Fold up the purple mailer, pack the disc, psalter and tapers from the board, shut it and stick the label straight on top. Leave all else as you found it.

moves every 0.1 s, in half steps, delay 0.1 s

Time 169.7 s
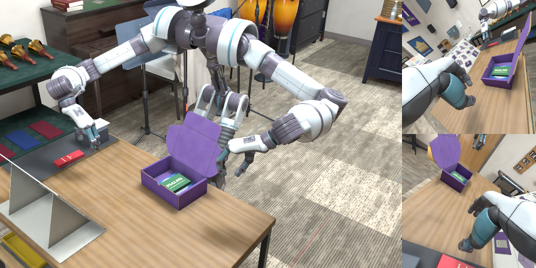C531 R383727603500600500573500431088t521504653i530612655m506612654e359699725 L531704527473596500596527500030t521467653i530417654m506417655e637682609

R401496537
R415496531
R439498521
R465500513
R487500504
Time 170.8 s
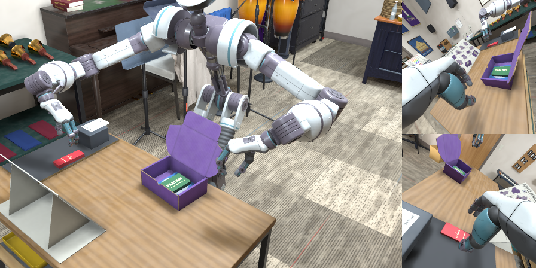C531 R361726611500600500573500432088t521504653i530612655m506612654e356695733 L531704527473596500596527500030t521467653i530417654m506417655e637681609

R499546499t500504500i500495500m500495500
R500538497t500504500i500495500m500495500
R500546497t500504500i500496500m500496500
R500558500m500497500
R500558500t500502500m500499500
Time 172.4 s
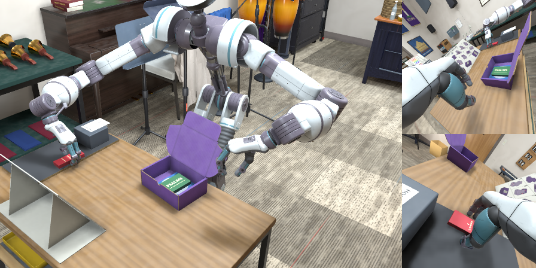C531 R361752611500600500573500432067t521514653i530601655m506602654e360705734 L532704527473596500596527500030t521467653i530417654m506417655e637682609

Rt500509500i500491500m500492500
Rt500512500i500490500m500490500
Rt500512500i500489500m500489500
Rt500511500i500490500m500489500
Rt500511500i500495500m500495500
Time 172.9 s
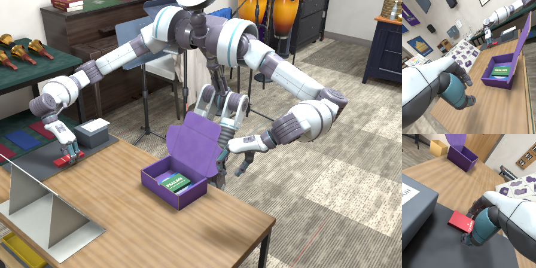C531 R361752611500600501573501432046t521522654i530588655m506588655e360704734 L531704527473596500596527500030t521467653i530417654m506417655e637682609

Rt500502500i500498500m500500499
Rt500507498i500495499m500499499
Rm500497499
Rt501511498i500492498m500494499
Ri500491498
Rt501512498
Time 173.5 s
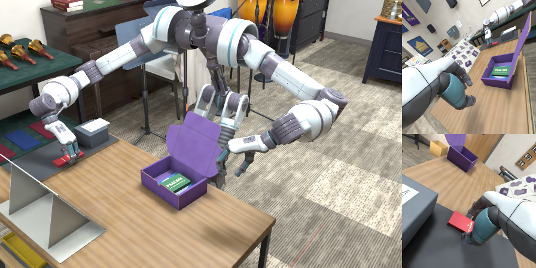C531 R361752611500600500573500432041t521525653i530586655m506586654e360705734 L532704527473596501596527500030t521467653i530417654m506417655e637682609

Rt501513498i499491498m500495499
hold
Rt501514498i499490498m500494499
Rt501515498i500489498
Rt501516497i500488497m501493498
hold
Rt501518497i500487497
hold
Rt501520496i500487497m500492498
R499500501
R499484501t501522495i499486496e493486501
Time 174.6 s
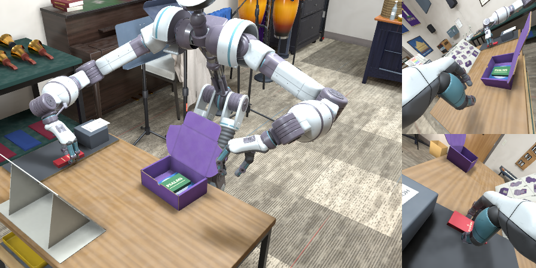C531 R361752611500600500573500432039t521525653i530585655m506585655e360705734 L532704527473596500596527500030t521467653i530417654m506417655e637682609

R499462499
R499438499t502524495i499485496m500491497
R501424501
R500404500t502525494i500484496
R504392499t502526494i500483496m501490497
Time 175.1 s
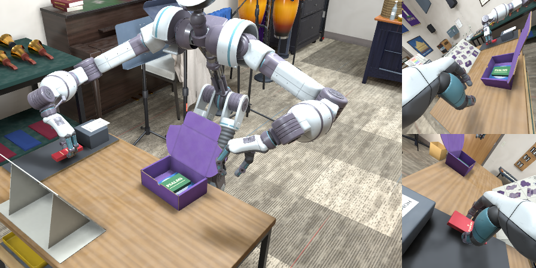C531 R361741611500600500573500432039t521525653i530584655m505585655e358700734 L531704527473596501596527500030t521467653i530417654m506417655e637682609

R520392492
R542406486m501491497e489468477
R574440475t502525495i499484496e497484472
R596472466500502500500t502524495i499485496e506502466
R607494460e514514460
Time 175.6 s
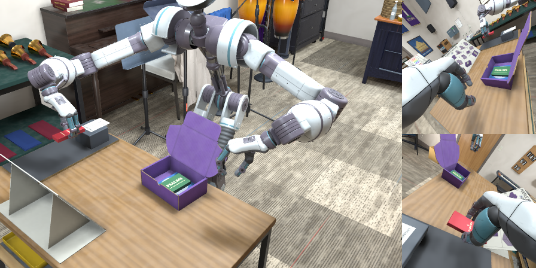C531 R369717608500600500573500432039t521525653i530584655m506585655e355692729 L531704527474596501596526500030t521467653i530417654m506417655e637682609

R609498462t502523495i500486496m500492497e516516456
R609500462t502522495e518516453
R609502462501502499500
R609500462
R609500462
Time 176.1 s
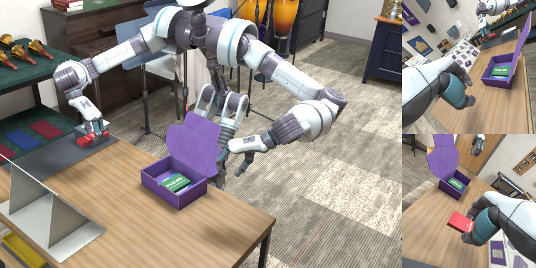C531 R398716598500600501572501431039t521525653i530584655m506585655e360696717 L531704527474596501596526500030t521467653i530417654m506417655e637681609

R609500462
R609498462
R610498463497502500500
R609498462e534508438
R609500462e537504435
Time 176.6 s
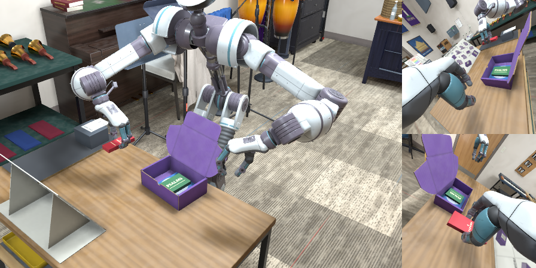C531 R426716588500600501572501430039t521525653i530584655m506584654e368700701 L531704527474596501596526500030t521467653i530417654m506417655e637681609

R609500462
R610500463
R609498462499502499500
R609500462
R609500462
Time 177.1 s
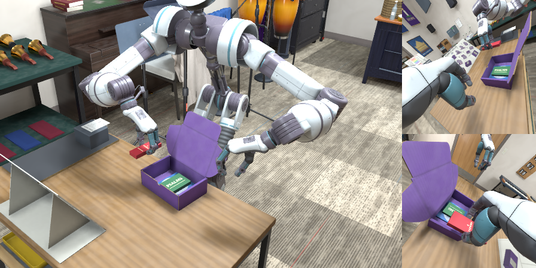C531 R455716578500600501571501430039t521525653i530584655m506584654e379701683 L531704527474596501596526500030t521467653i530417654m506417655e637681609

R606500465
R596504466
R564520479
R530532490
R504526499e500510506
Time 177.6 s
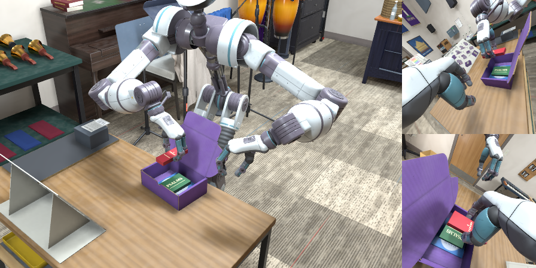C531 R480718569500600501571501429039t521525653i530584655m506584654e394703668 L532704527474596501596526500030t521467653i530417654m506417655e637681609

R499510501
hold
hold
R504526501500502500500
R507550504
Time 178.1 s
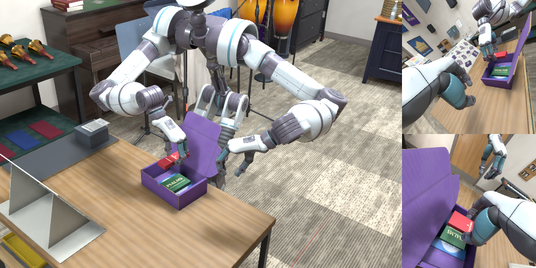C531 R481721569500600500571500429039t521525653i530584655m506584654e394704668 L531704527473596500596527500030t521467653i530417654m506417655e637682609

R504568504
R501566501
R500568500
R500562500
R500550500
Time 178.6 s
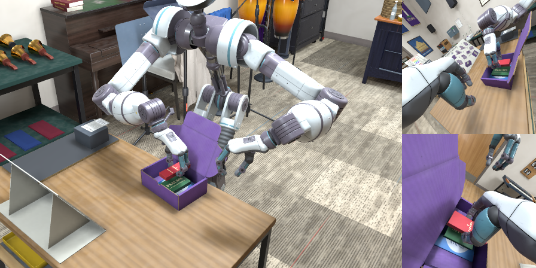C531 R482737569500600500570500429039t521525653i530584655m506584654e396712673 L531704527473596500596527500030t521467653i530417654m506417655e637682609

R500536500
R500526500
R500524500
R500514500
hold
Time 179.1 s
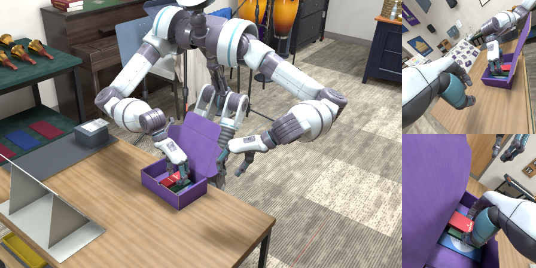C531 R482747569500600500570500429039t521525653i530584655m506584654e397716675 L531704527473596500596527500030t521467653i530417654m506417655e637682609

hold
hold
R500502500t501517497i500490497m500494498 Lt500499500m500501500
Rt500506499i500496499m500498499 Li500501501
Rt500499500i500501500m500501500
R500498500 Li500501500
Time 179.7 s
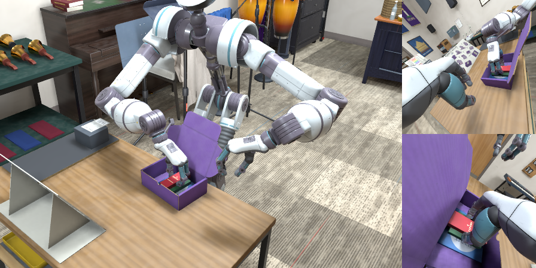C531 R482748569500600500570500429040t521524653i530584655m506585654e398717676 L531704527473596500596527500029t522466653i530417655m506418655e637682609

Ri500501500m500501500
R500496500t501500500i500501500m500501500
R500480500t500498500i500503500m500503500
R497456500t500494500i500509500m500508500e490476487
R487432496500502500500t500493500i500511500m500510500e483464483
R475420494497506500500t500496500i500508500
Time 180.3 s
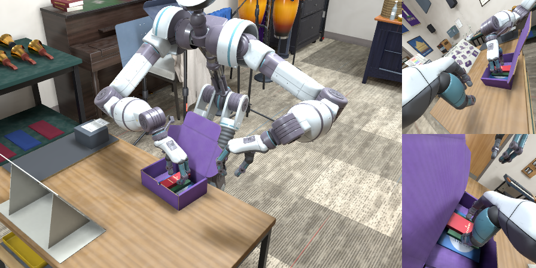C531 R482743569500600500570500429049t521521654i530590655m506590655e397715675 L531704527473596501596527500028t522466653i530418655m506418655e637682609

R455428506494516500500t500501500i500503500m500503500
R438444523489526500500
R428458532484532499500
R428466535484534499500
R429468537486534500500
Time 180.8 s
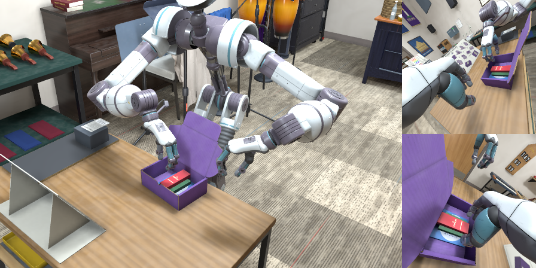C531 R469727572500600492557494418058t521519654i530597655m506597655e387710681 L531704527473596501596527500028t522466653i530418655m506418655e637682609

R431470535486534500500 L496500501500498500500
R431472535483536500500 L470496513499488504500
R431472535483536500500 L441492528496478507500
R431470538486534500500e472506559 L419488538493470510500
R429468537486534500500e475504557 L408484541492464511500
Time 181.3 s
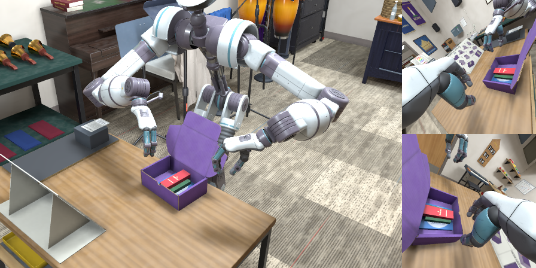C531 R451718581496598478529480406058t521519654i530597655m506597655e378714699 L525704529471596498595529507028t522466653i530418655m506418655e639681611

R431470535484536501500e480506554 L405486541493462513500
R432472534484536501500 L405486544492464514500
R435474531486534500500 L409486542492466514500
R438474531487532501500 L411486541492468514500
R439476530487530501500 L409488540493468513500
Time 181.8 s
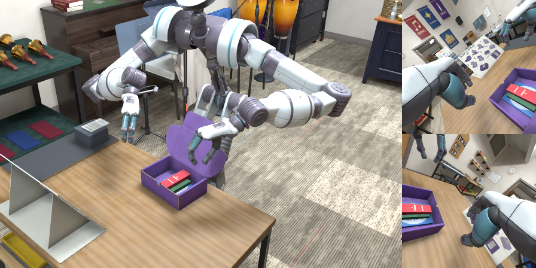C531 R432710589489594467499467406058t521519654i530597655m506597655e373716713 L502700539466592482586539535028t522466653i530418655m506418655e641677612

R438474531487532501500 L408486541493466513500e418630483
R434474532484534501500 L404484542490464513500
R432472534484536501500e494504534 L401484542490464513500
R431472532484536501500e494502531 L400484544492464511500
R431470533486536500500e497502525 L402484544492464511500
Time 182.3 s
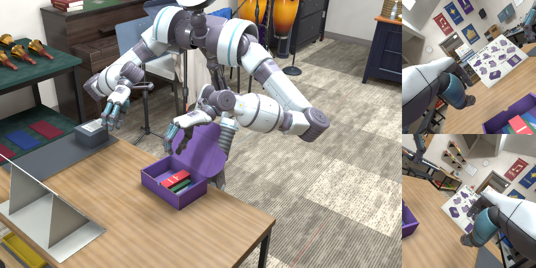C531 R413701599477588459469454417058t521519654i530597655m506597655e371718725 L476696550464586465565550557028t522466653i530418655m506418655e611714606

R434474532486534500500e500506523 L417486538493468510500
R434472533486534500500e499506518 L439488530493476507500
R445478527487530501500e499504513 L466492517496486504500
R462482518492522503500 L487496507
R480490508496512501500
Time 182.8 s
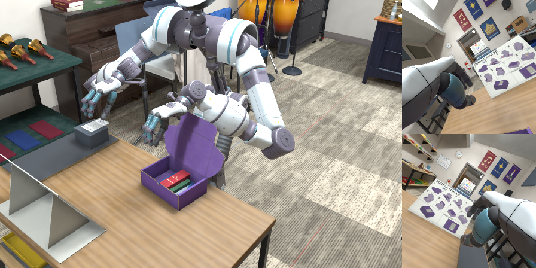C531 R397695606466584456449445434058t521519654i530597655m506597655e370720730 L460694557466583455548556567028t522466653i530418655m506418655e588728606

R493496501499506501500
R497500500
hold
hold
hold
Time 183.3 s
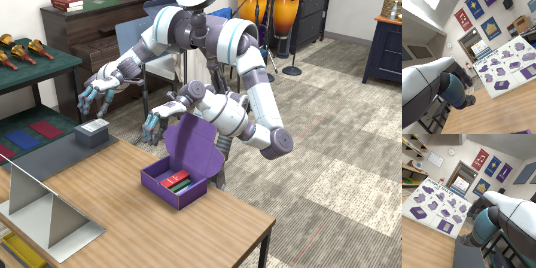C531 R394693607463582457445443439058t521519654i530597655m506597655e371720730 L460694557466582454548557567028t522466653i530418655m506418655e587728606

hold
L500500497
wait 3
B499501500
B497504499
B495508498
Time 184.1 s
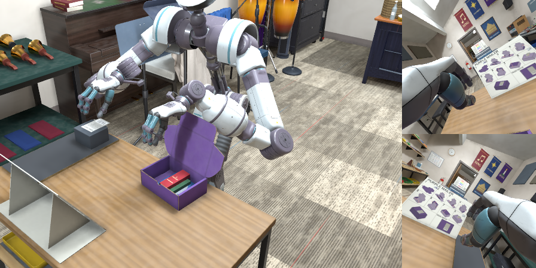C531 R395694607463582457445443438058t521519654i530597655m506597655e371720730 L460694557466582454548557567028t522466653i530418655m506418655e587728605

B492513497
B489517496
B486520494
B484523493
B482527493
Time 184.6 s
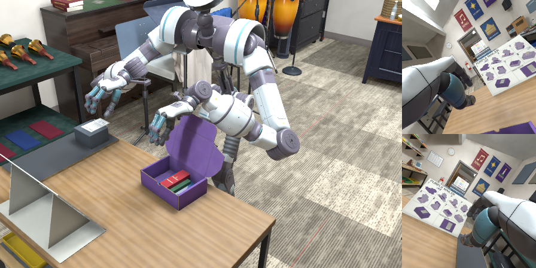C531 R403694609462582457444443439058t521519654i530597655m506597655e379720732 L467694558466582455549557566028t522466653i530418655m506418655e594728605

B480530492
B479532491
B477535491
B476537491
B475538490
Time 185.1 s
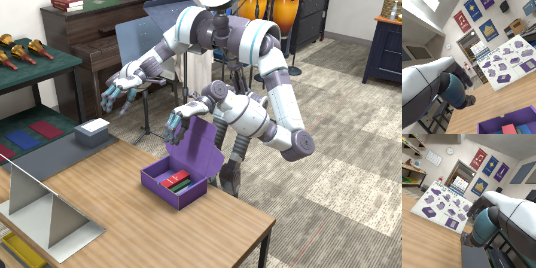C531 R419694612461582459443443441058t521519654i530597655m506597655e398720736 L482694559464582456551557565028t522466653i530418655m506418655e609728602

B474539489
B473540489
B473540489
B473540489
B474539490
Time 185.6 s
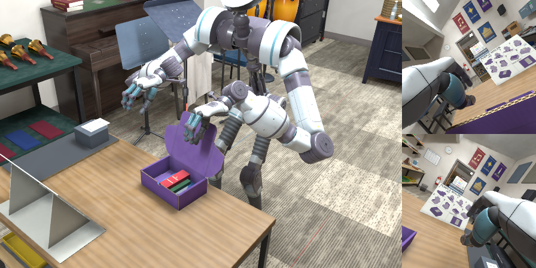C531 R439693616460582460440443443058t521519654i530597655m506597655e423720740 L500694561463582457554557562028t522466653i530418655m506418655e629728599

B475538490
B476537490
B477535490
B478533492
B480530492
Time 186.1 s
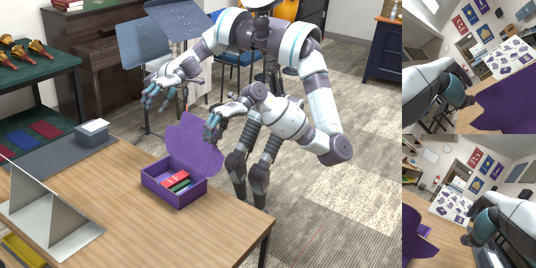C531 R458693619458582462438443446058t521519654i530597655m506597655e447720743 L517694561461582459556557560028t522466653i530418655m506418655e647728594

B482527493
B484523493
B486520495
R497502500 B489517496
B492513497
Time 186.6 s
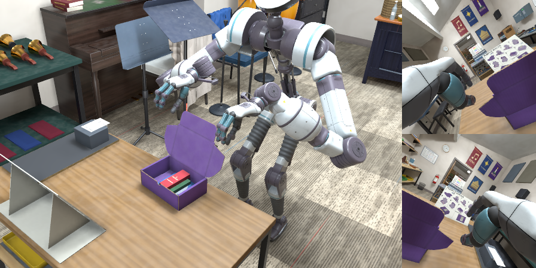C531 R471693620457582463437443447058t521519654i530597655m506597655e464720745 L529694561460582460557557559028t522466653i530418655m506418655e660728591

B494508497
B497504499
hold
hold
hold
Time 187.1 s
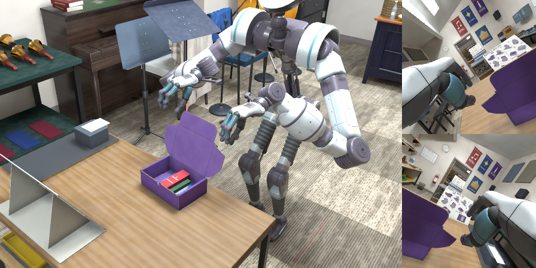C531 R474693621457582463437443447058t521519654i530597655m506597655e469720745 L531694561460582460558557559028t522466653i530418655m506418655e664728590

hold
hold
hold
hold
R501504498501498498500t500502500i500499500m500499500 L496504502501500498500
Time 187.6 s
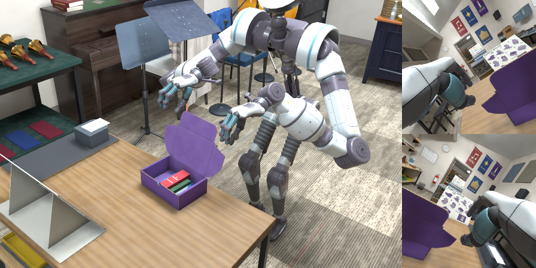C531 R474694620457582463437443447058t521519654i530597655m506597655e468720745 L531694561460582460558557559028t522466653i530418655m506418655e664728590

R509522484508492493500t500505500i500496500m500496500 L483522517506502492500
R514542471513484490500t500508500i500492500m500492500 L467540531513504485500
R512556467514482488500t500510500i500490500m500490500 L464552525513504485500
R506560472512486491500t500511500m500493500e505506504 L470554513508504489500
R498558479506492495500t500504500i500494500m500495500e506510512 L482556501504502495500
